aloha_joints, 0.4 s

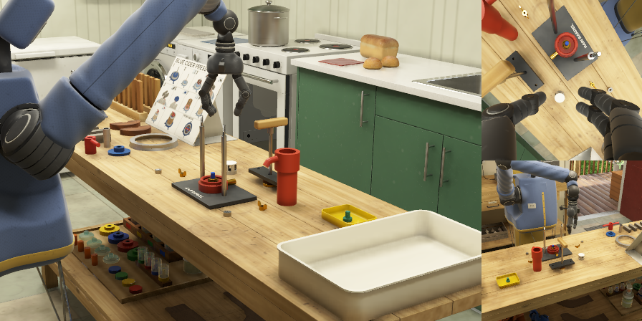R joints 136 10 -117 97 -68 44 32, 715 60 231, -2 -1 -100, -79 62 1, 56, tips 0 -40 177, 15 39 178, -15 38 178. Torso joints 447. Camera -332 -1966 742, 46 84 -28, 88 -48 0
[2.376, 0.182, -2.049, 1.689, -1.184, 0.759, 0.551, 0.36, 0.000, -0.040, 0.177, 0.015, 0.039, 0.178, -0.015, 0.038, 0.178, 0.447]

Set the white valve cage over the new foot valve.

[2.233, 0.089, -2.084, 1.600, -1.111, 0.647, 0.584, 0.37, 0.000, -0.040, 0.176, 0.015, 0.040, 0.178, -0.015, 0.038, 0.178, 0.447]
